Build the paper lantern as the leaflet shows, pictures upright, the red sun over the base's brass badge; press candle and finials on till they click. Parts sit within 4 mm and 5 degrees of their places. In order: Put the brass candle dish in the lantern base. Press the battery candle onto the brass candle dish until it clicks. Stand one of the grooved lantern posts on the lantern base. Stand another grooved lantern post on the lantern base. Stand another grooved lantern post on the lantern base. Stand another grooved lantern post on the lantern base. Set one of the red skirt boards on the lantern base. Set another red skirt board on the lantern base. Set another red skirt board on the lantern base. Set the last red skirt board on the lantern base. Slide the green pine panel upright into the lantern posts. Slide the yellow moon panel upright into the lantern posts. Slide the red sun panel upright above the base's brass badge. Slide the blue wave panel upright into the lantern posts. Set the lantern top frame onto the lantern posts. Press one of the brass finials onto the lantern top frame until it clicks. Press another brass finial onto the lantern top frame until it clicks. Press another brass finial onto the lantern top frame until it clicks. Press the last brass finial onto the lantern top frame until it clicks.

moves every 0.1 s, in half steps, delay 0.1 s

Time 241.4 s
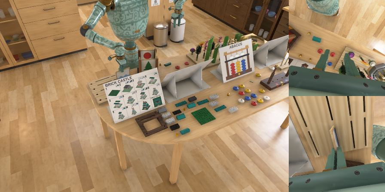C543 R447767608500600500452500588004e384689634 L569723713500600500580500560040e588676783

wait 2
R500478500
R498454501
R498436501
R499424503
R501408502
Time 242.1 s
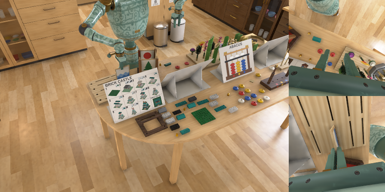C543 R447757608500600499452501588004e382684633 L569723713500600500580500560040e588676783

R500396500
R498394501
R503394503502498499500
R519398515500484500500
R539412530501468502500
